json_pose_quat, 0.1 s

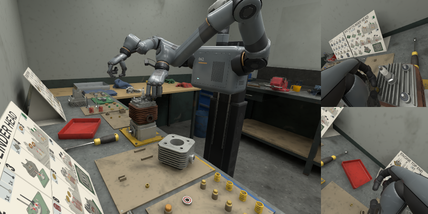R 529 -327 236, 0 0 -100, 100 -10 0, 9, tips 17 28 107, 26 64 109, 6 43 74, -13 40 67. L 518 -7 179, 0 -1 -100, -82 -57 1, 0, tips 16 -34 107, 25 -55 109, 6 -44 68, -13 -40 59. Base. Camera 977 583 379, -62 -73 -29, -77 64 4
{"right": {"position": [0.529, -0.327, 0.236], "rotation": [0.001, -0.741, -0.671, 0.002], "gripper": 0.009, "thumb": [0.017, 0.028, 0.107], "index": [0.026, 0.064, 0.109], "middle": [0.006, 0.043, 0.074], "ring": [-0.013, 0.040, 0.067]}, "left": {"position": [0.518, -0.007, 0.179], "rotation": [0.006, 0.886, -0.463, 0.002], "gripper": 0.000, "thumb": [0.016, -0.034, 0.107], "index": [0.025, -0.055, 0.109], "middle": [0.006, -0.044, 0.068], "ring": [-0.013, -0.040, 0.059]}, "base": [0.000, 0.000, 0.000]}

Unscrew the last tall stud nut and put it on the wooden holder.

{"right": {"thumb": [0.018, 0.027, 0.107], "ring": [-0.013, 0.040, 0.066]}, "left": {"position": [0.516, -0.008, 0.177], "rotation": [0.000, 0.975, -0.222, 0.001], "thumb": [0.019, -0.043, 0.103], "index": [0.025, -0.047, 0.104], "middle": [0.006, -0.044, 0.065], "ring": [-0.013, -0.041, 0.057]}}
